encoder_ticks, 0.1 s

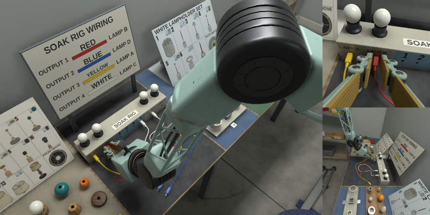R joints -39 61 105 47 -42 -13, 884 469 53, 79 0 -61, 0 -100 0, 20. Torso joints 156. Base. Camera 375 679 944, 46 -44 -78, -69 -72 0
1609,2746,3237,2586,1573,1902,20,156,0,0,2048

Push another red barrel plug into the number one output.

1609,2746,3235,2593,1576,1896,27,156,0,0,2048
